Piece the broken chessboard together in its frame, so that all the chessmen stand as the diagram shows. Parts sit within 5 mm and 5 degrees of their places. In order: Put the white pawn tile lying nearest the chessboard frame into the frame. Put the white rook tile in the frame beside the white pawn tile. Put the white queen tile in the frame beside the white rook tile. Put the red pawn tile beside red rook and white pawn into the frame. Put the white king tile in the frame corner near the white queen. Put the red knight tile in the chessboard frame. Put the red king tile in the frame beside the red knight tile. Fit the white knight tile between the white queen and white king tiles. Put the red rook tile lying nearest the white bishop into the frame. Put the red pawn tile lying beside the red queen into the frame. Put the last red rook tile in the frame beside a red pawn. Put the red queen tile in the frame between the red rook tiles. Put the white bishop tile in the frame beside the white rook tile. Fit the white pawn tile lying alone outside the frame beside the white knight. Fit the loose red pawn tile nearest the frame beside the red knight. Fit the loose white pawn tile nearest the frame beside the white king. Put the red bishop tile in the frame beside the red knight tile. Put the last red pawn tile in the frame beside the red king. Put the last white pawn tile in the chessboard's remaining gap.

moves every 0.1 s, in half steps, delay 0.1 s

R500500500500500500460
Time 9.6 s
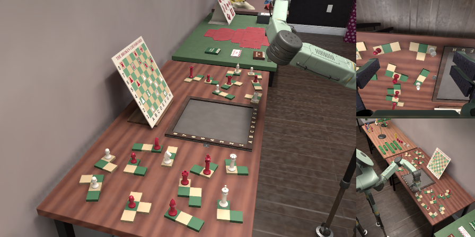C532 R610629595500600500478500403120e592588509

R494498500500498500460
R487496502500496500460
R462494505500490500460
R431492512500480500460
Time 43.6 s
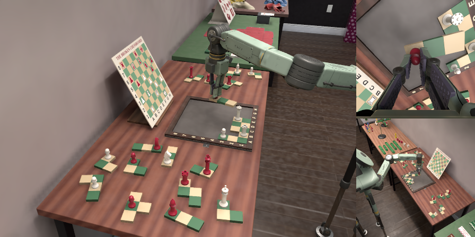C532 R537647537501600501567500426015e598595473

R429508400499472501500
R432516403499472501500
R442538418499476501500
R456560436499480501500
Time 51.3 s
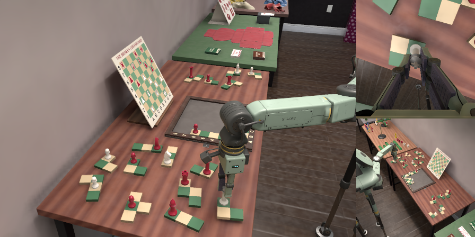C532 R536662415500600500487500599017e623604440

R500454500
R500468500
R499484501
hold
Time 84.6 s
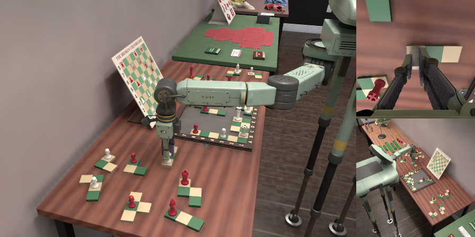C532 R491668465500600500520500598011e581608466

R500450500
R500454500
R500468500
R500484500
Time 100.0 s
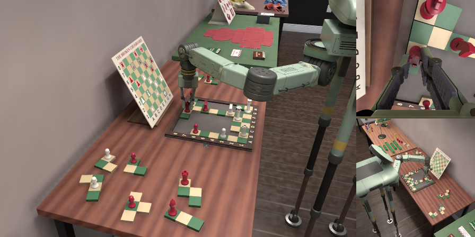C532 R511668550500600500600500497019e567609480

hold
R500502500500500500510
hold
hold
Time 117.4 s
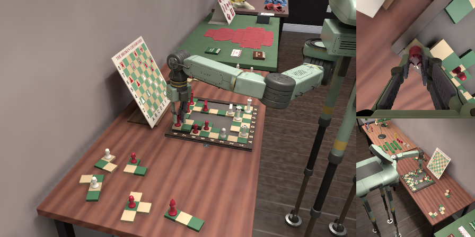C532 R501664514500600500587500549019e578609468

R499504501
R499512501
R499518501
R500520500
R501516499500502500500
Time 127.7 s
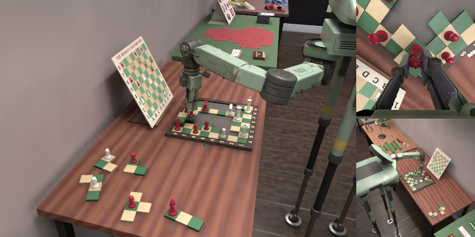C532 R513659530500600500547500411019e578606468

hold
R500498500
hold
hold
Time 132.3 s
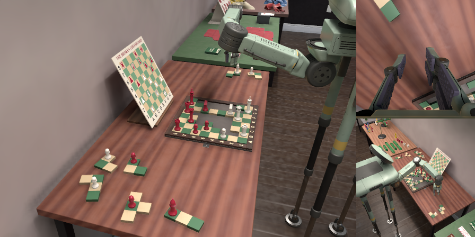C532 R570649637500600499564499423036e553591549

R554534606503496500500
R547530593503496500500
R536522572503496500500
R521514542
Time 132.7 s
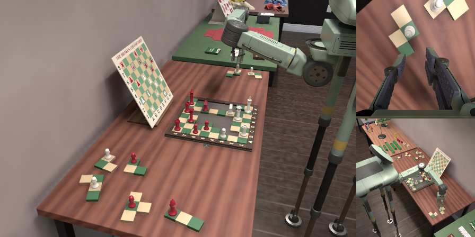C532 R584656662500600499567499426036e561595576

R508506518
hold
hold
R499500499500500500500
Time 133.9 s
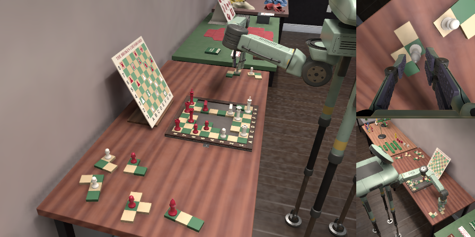C532 R585669666500600500568500426030e561601579

hold
hold
R500498500500500500472
hold
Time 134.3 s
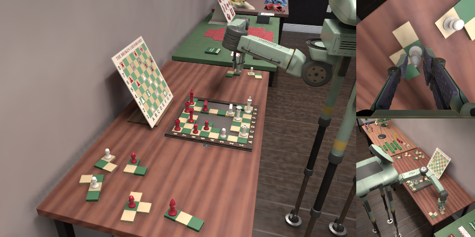C532 R585670666500600500568500426025e561602579

hold
hold
hold
hold
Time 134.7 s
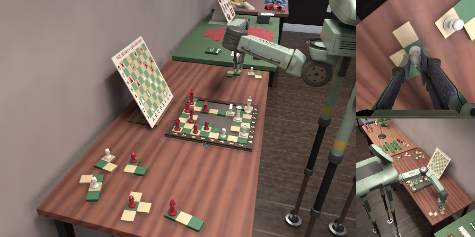C532 R585670666500600500568500426017e561602579

hold
hold
R500498500
R500488500
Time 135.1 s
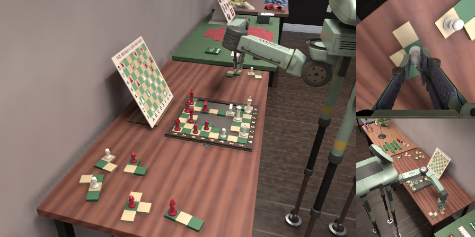C532 R585670666500600500568500426017e561602579

R500474500
R500458500
R499448501
R500454500
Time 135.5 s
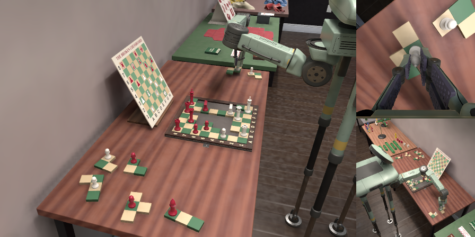C532 R585662666500600500568500426017e562598579

R500468500
R500484500
hold
hold
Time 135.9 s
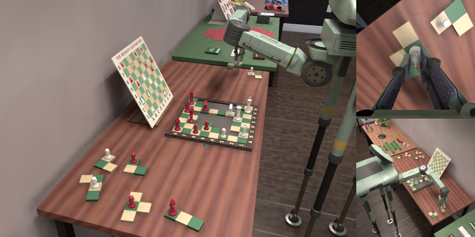C532 R585657666500600500568500426017e562596579

R497496492500498500500
R495490479500494500500
R489476448500484500500
R481462419500474500500
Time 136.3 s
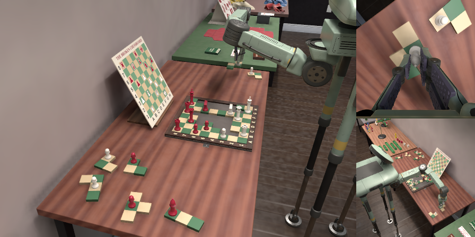C532 R585656663500600500570500429017e561595577

R474452393500468500500
R471446376499462499500e469476381
R469446369499460499500e472494375
R471454371499460499500e485492376
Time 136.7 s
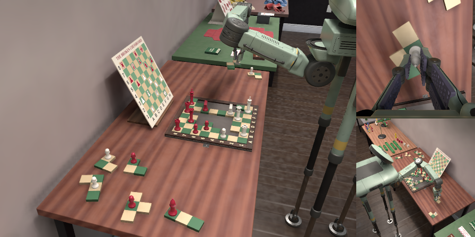C532 R578644636500600501587501451017e554588548

R468468368497460500500
R469482369496460499500
R469492369497458497500
R469498372499460499500
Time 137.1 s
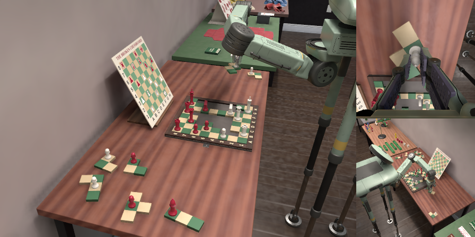C532 R572639608500600501598500480017e555586519

R471500374499462499500
R472500372499460499500
R469500369497460500500
R469500369497460500500
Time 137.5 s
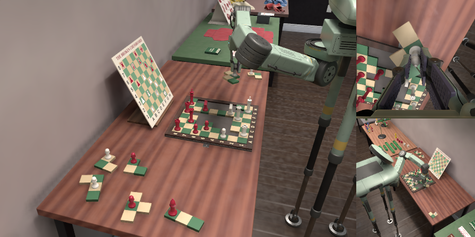C532 R566639580500600501600500509017e566588490

R471500371499460499500
R469500369500458500500e597508391
R469500372499460501500
R469502372497460500500
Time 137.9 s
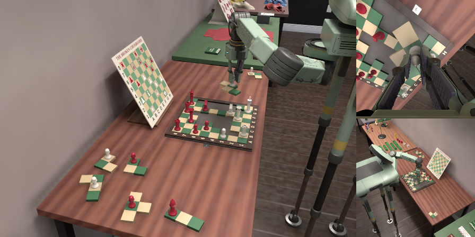C532 R559639552500600501592500538017e586591466

R469516372499462499500
R469534372499462499500
R473558389499466501500
R479580412499472501500
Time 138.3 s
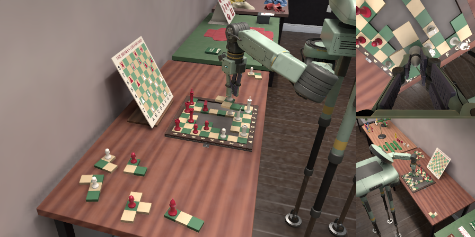C532 R554644529500600501580499560017e601596456

R487586449497484500500
R494576478499492501500
R497552492
R500526497500500500500
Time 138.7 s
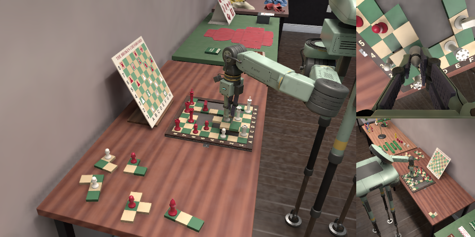C532 R551662519500600500573500568017e609607450

R500510500
hold
hold
hold
R500506500
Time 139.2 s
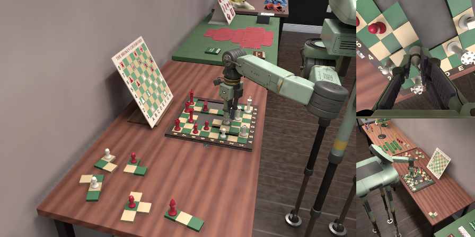C532 R552663519500600500573500568017e609607450

R500512500
R500518500
R501520501
R500516500500498500500
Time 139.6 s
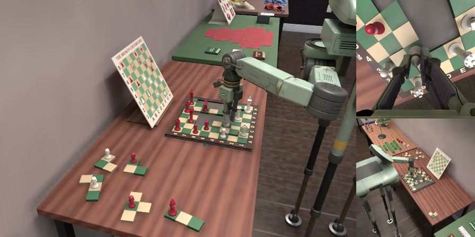C532 R552667519500600500573500568017e609609450

R499510499
hold
hold
R500500500
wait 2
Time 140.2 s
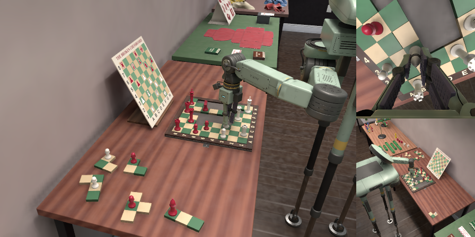C532 R551668519500600500573500569016e609609450

hold
R500500500500500500510
hold
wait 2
R500498500
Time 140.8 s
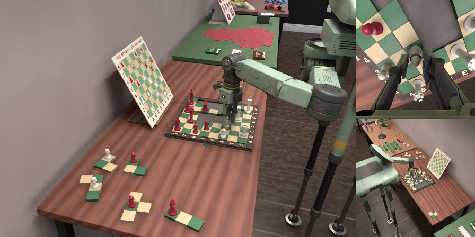C532 R551668519500600500573500569027e609609450

R500492500
R500476500
R500452500
R500432506500502500500
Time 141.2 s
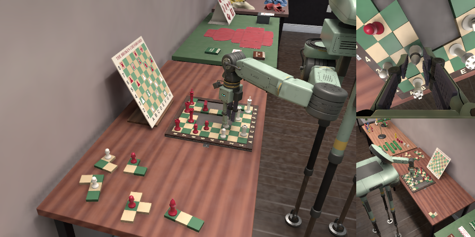C532 R551665519500600500573500569027e609608450

R506420517500506500500
R514428538500514500508
R525450570500526500500
R537472598499538499500
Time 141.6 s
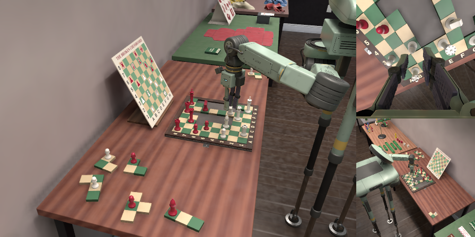C532 R553649525499600500578500563031e605599453

R543490615499544499500
R543498620500546500500
R545500622501546499500
R546500623501546499500
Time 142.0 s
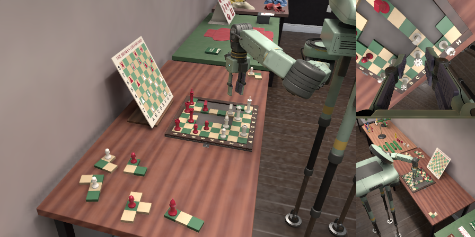C532 R562646549500600499594501535035e585593466

R546500626503548500500
R546502623503548500500
R545502622501546499500
R545500622501544499500
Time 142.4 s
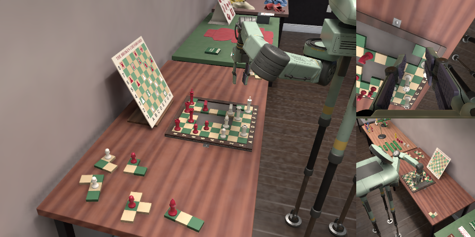C532 R571646573499600499600501504035e570590483

R545500622503546500500
R545500622503546500500
R546500626503548500500
R546504626501548499500e473508648
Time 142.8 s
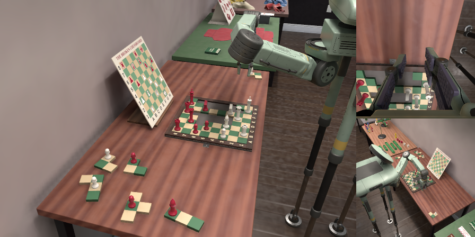C532 R582646602500600499594500467035e555586520

R545510622500546500500e486512643
R543518620503546500500e498516636
R543530623503546500500e507528636
R543542623503546500500
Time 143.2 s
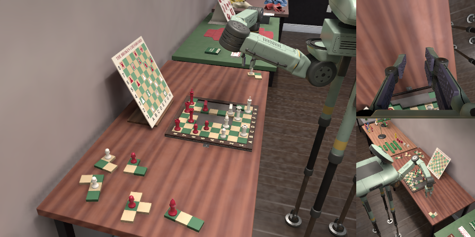C532 R591648625500600499580499440035e553588544

R545548622503546500500
R543548618503544500500
R537544606501540501500
R529536585501532501500
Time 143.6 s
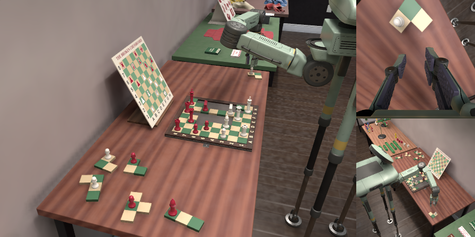C532 R602658654500600499552499415035e561598577

R517524552503520500500
R506512525503510500500
hold
R497502503
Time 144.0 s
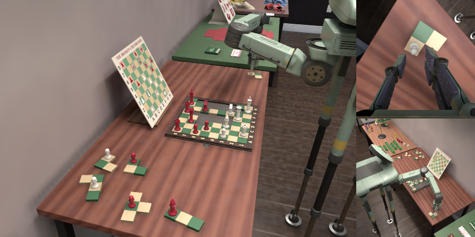C532 R605662664500600499540499408035e564600584

hold
hold
R500512500
R500522500
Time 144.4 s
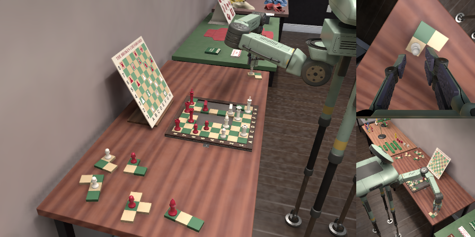C532 R605663664500600500540500409035e564601584

R500532500
R500536503500500500492
R501534501
R500524500
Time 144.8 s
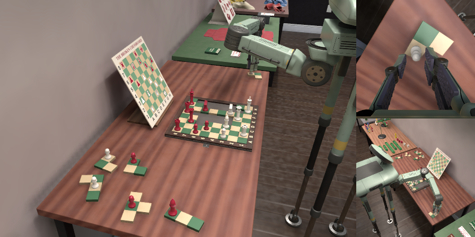C532 R605671664500600500540500409029e564604584

R500510500
R500504500
hold
R500500500500500500473
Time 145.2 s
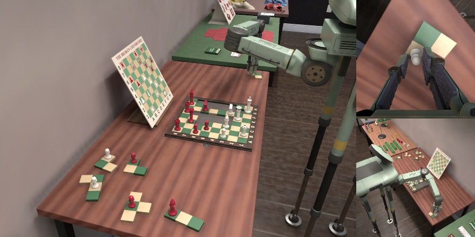C532 R605672664500600500540500409027e564605584

hold
hold
hold
hold
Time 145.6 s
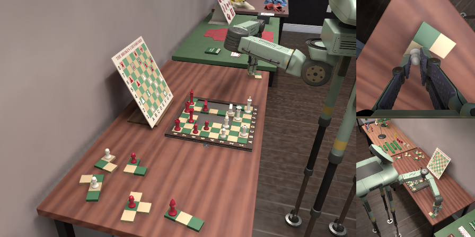C532 R605672664500600500540500409016e564605584

hold
hold
hold
R500494500
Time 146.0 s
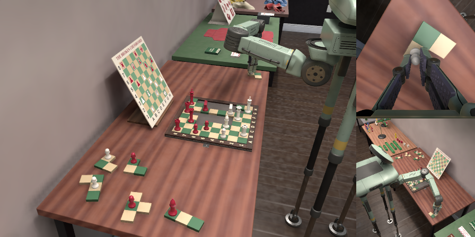C532 R605672664500600500540500409015e564605584

R500482500
R500466500
R500450500
R500450500
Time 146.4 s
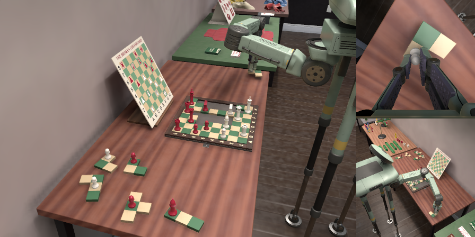C532 R605665664500600500540500409015e564601584

R500462500
R500476500
R500490500
hold
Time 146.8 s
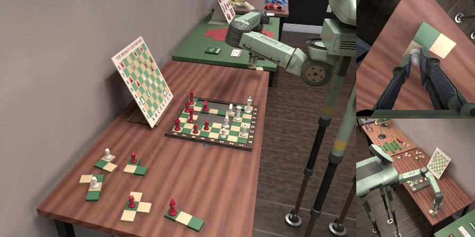C532 R605660664500600500540500409015e565599584

R500500500
hold
R498498496
R494494489
R483482468
R470464439500502500500
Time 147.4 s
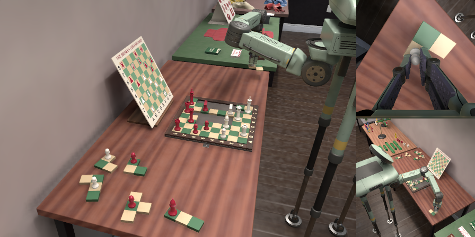C532 R604659662500600500540500409015e563597580

R456450412500504500500
R447440393499504499500
R444444384499504499500
R443450380497506500500
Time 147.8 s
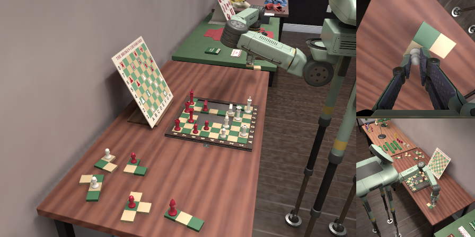C532 R596649646500600501538501408015e557593565

R443466380497506500500
R443482383497504500500
R441494382497504500500
R443498380499504499500
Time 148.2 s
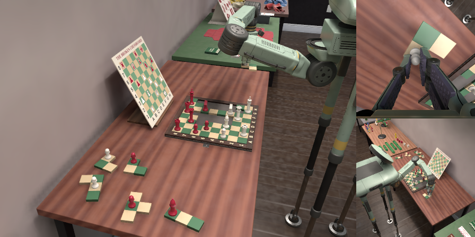C532 R582641617499600501535501406015e552592529

R443500380499504499500
R443502380497506500500e527520366
R441502382497506500500e544504368
R441500382499504499500e555504371
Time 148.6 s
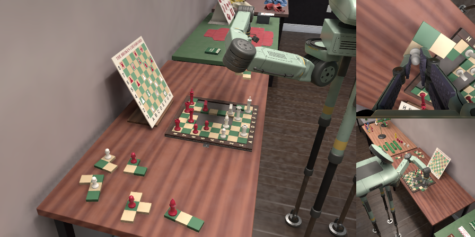C532 R570642592499600501531501405015e558596500

R443498383499504499500e569494380
R443500380497504500500e573502387
R444500381499504501500e580496400
R444502384500504500500e584496411
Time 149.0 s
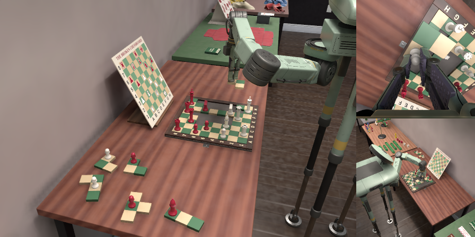C532 R559641569500600500529500404015e569597480

R446510391499504499500e569510433
R453524404497504500500e561508447
R465546432499504501500e548502463
R479570461e528514477
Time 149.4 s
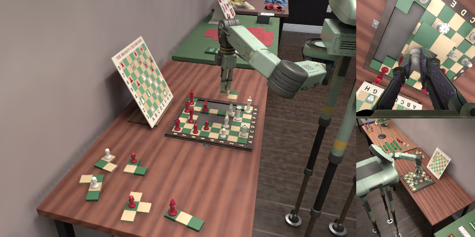C532 R547645544500600500525500403015e587598463

R491582486e505532489
R497582497e498542490
R500564500
R501534501
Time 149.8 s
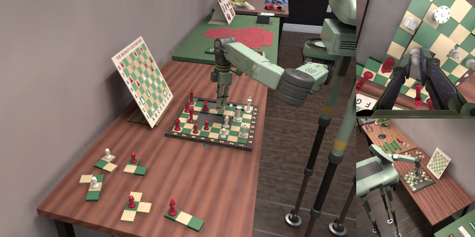C532 R545661541500600500525500403015e588604461

R501514501
R500504500
R500502500
hold
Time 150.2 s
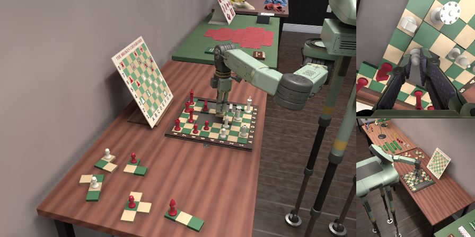C532 R546665541500600500525500403015e588606460

hold
R500506500
R499512499
R499518499
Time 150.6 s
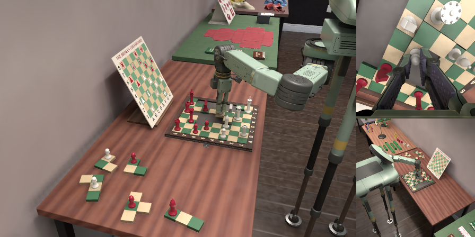C532 R546667541500600500525500403015e588607460

R500518500
R501516501
R501510501
hold
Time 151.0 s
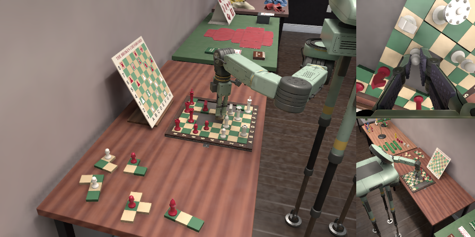C532 R546670541500600500525500403015e587609460

R500502500
hold
hold
R500502500500500500510
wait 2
